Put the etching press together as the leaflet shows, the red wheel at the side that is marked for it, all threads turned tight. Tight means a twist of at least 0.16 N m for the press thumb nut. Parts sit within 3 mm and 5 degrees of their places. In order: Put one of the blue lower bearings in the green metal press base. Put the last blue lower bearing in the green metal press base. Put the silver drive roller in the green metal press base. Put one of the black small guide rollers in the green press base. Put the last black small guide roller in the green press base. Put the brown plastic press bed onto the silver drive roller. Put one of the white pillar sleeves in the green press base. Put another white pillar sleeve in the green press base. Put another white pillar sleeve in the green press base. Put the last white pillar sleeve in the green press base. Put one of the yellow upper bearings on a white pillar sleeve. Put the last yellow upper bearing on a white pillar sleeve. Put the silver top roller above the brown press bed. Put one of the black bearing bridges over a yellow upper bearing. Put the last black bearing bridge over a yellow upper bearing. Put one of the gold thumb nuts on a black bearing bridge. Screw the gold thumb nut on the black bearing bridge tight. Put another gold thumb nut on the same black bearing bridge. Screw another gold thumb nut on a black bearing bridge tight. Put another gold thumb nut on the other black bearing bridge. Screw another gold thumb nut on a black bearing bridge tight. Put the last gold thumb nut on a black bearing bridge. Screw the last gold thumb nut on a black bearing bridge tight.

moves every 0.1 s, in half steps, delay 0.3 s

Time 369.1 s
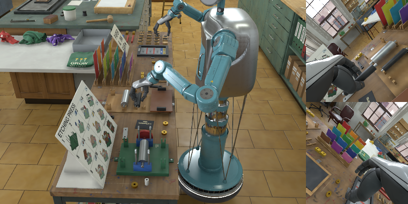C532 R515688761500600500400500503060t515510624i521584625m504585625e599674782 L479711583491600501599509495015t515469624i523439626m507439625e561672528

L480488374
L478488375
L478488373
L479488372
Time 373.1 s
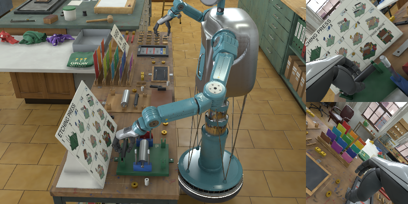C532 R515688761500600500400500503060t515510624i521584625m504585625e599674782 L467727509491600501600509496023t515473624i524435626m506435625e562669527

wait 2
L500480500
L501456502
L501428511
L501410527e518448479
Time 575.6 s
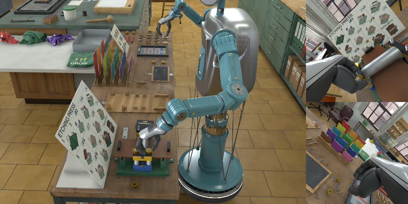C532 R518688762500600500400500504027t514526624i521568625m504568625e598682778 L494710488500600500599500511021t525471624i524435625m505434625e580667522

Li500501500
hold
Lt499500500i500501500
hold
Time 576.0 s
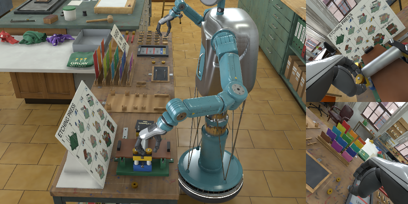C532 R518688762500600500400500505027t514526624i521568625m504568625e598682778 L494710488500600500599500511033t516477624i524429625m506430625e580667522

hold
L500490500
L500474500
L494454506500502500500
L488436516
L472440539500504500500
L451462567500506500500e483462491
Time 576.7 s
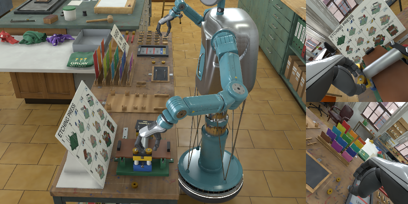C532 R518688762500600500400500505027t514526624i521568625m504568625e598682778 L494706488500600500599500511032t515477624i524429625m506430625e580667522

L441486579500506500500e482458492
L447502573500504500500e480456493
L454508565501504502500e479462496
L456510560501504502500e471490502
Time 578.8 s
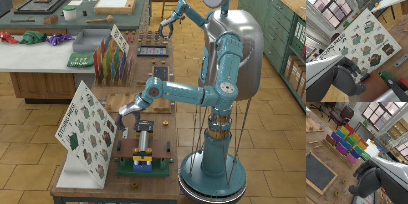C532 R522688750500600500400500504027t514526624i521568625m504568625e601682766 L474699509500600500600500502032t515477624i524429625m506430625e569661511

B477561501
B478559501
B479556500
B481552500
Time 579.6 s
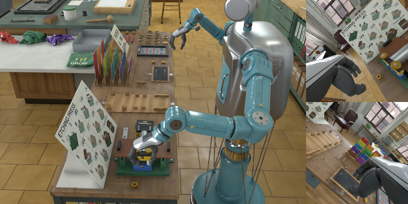C532 R539687696500600500400500504027t514526624i521568625m504568625e619682710 L492699455500600500600500503032t515477624i524429625m506430625e588661455

B497508500
hold
hold
hold
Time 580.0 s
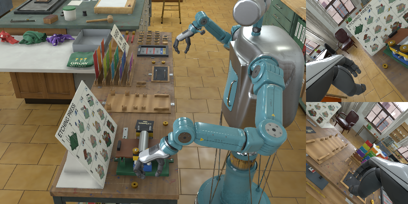C532 R543687685500600500400500504027t514526624i521568625m504568625e622682702 L496699443500600500600500503032t515477624i524429625m506430625e591661446

hold
hold
hold
L490506515t500502500i500498500m500498500
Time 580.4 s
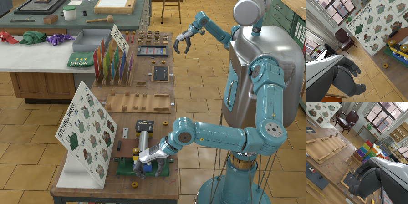C532 R543688685500600500400500504027t514526624i521568625m504568625e622682701 L496699444500600500600500503032t515477624i524429625m506430625e591661446

L478514531500502500500t500503500i500497500m500497500
L462524551500504500500
L451534564500506500500
L445550574500506500500
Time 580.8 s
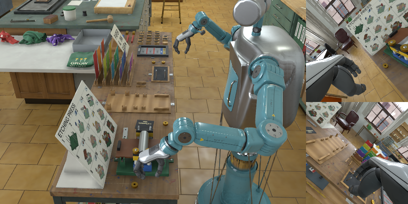C532 R543687685500600500400500504027t514526624i521568625m504568625e622682701 L495699444500600500600500503033t515477624i524429625m506429625e590662446

L447566573500506500500
L461580554
L478586531
L492574514
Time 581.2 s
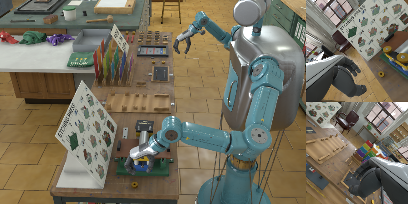C532 R543688685500600500400500504027t514526624i521568625m504568625e622682701 L486707457500600500600500499038t515480624i524427625m506427625e580671453

L497550504
L500526500
L502510499
hold
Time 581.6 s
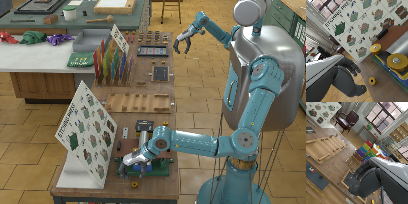C532 R543688685500600500400500504027t514526624i521568625m504568625e622682701 L480723465500600500600500498038t515480624i524427625m506427625e576679460

hold
hold
hold
hold
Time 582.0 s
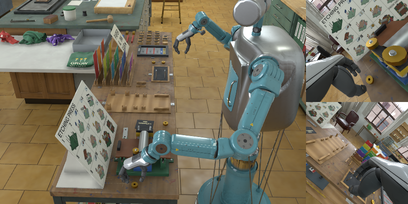C532 R543688685500600500400500504027t514526624i521568625m504568625e622682701 L480727465500600500600500498038t515480624i524427625m506427625e576680460

L499510507500502500500
L498524513
L500536516
L502540515t500497500i500502500m500502500
L501538511t500491500i500508500m500508500
L500532504t500488500i500511500m500512500
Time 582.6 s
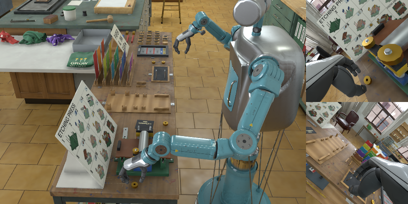C532 R543688685500600500400500504027t514526624i521568625m504568625e622682701 L480730467500600500600500497038t515480624i524427625m506427625e576681461

L499518503t500498500i500501500m500501500
Lt501490497i499504499m500504498
Lt502481493i499508497m500508496
Lt503475491i499513496m500513495
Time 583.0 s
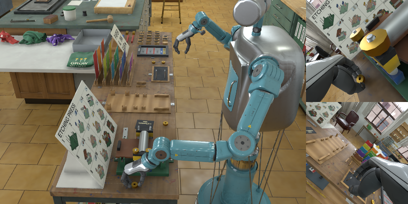C532 R543688685500600500400500504027t514526624i521568625m504568625e622682701 L480737469500600500600500497022t515471625i524435625m506435626e576684463

Lt502478492
Li498511497
hold
hold
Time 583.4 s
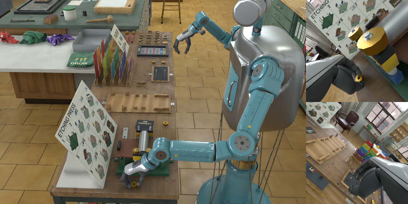C532 R543688685500600500400500504027t514526624i521568625m504568625e622682701 L480738469500600500600500497018t516468623i524436625m507435625e576684464

L500482500
L500462500
L500436500
L501416502
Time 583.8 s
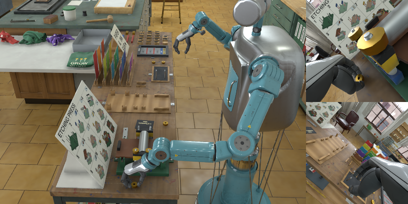C532 R543688685500600500400500504027t514526624i521568625m504568625e622682701 L480737469500600500600500497018t516468623i524436625m507435624e576684464

L500398509500502500500
L501390522500504500500
L501392543500506500500
L503402563500508500500
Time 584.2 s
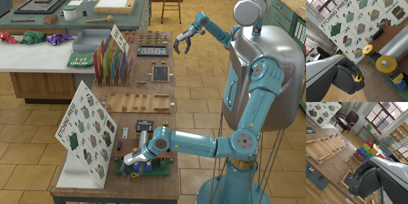C532 R543688685500600500400500504027t514526624i521568625m504568625e622682701 L480723469500600500600500497018t516468623i524436625m507435624e576680461

L502418581500512500500
L503432595500514500500
L503442604502516499500
L505448607502516499500
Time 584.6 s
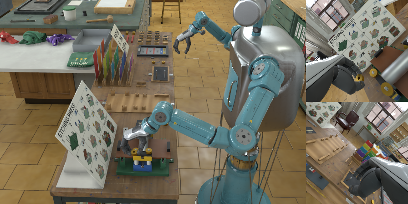C532 R543688685500600500400500504027t514526624i521568625m504568625e622682701 L481701480499600500600501492018t516468623i523436625m507435624e572674459

L504454610500516500500
L504462610500516500500
L503490608500516500500
L504522601502514499500
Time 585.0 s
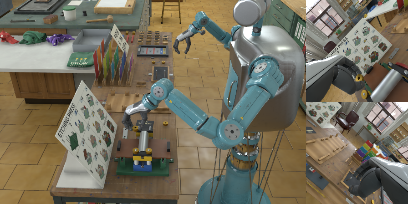C532 R543688685500600500400500504027t514526624i521568625m504568625e622682701 L481688502500600500598500480018t516468623i523436625m507435624e563673465

L503556571502510499500
L503574537e512530509
L501568513500502500500
L501550502
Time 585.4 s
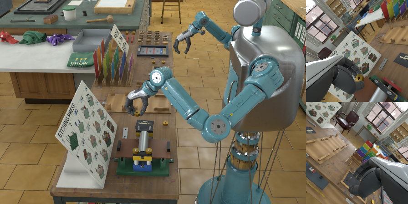C532 R543688685500600500400500504027t514526624i521568625m504568625e622682701 L482689524500600500595500470018t516468623i523436625m507435624e555674475

L501526502
L500508500
hold
hold
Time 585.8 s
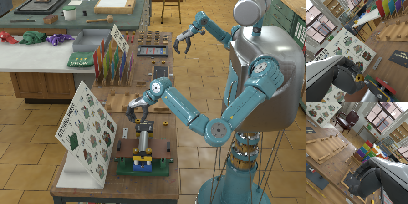C532 R543688685500600500400500504027t514526624i521568625m504568625e622682701 L482702527500600500595500469018t516468623i523436625m507435624e558680477

hold
hold
Lt501479493
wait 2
L500504500501500502500
L502510499504500503500
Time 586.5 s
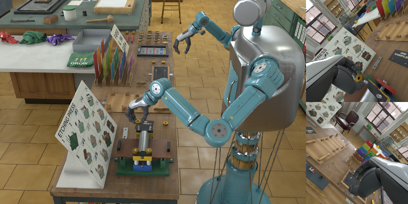C532 R543688685500600500400500504027t514526624i521568625m504568625e622682701 L482702527500600500595500469018t516468623i523436625m507435624e558680477

L503512501504500503500
L503510501504500503500
L503510501
L500512500501500502500
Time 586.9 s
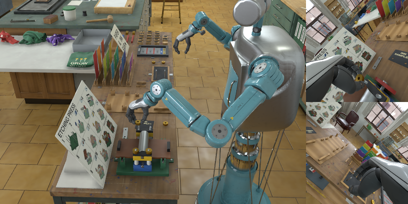C532 R543688685500600500400500504027t514526624i521568625m504568625e622682701 L482703527499600501595501469018t515468624i523436625m507435624e559681476

L500512500
L500512500
hold
hold
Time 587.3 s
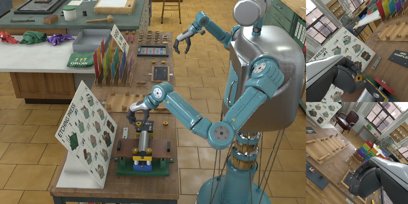C532 R543688685500600500400500504027t514526624i521568625m504568625e622682701 L483705527498600503595503469018t515468624i523436625m507435624e560682475

hold
L500508500
L500514500500504500500
L500512500500520500500
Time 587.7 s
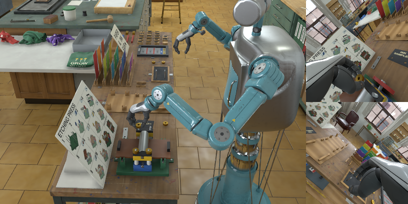C532 R543688685500600500400500504027t514526624i521568625m504568625e622682701 L483707527497600503595503469018t515468624i523436625m507435624e561683475

L499504498500540500500
L497504499500564500500
L497504499500584500500
L497504499500598500500
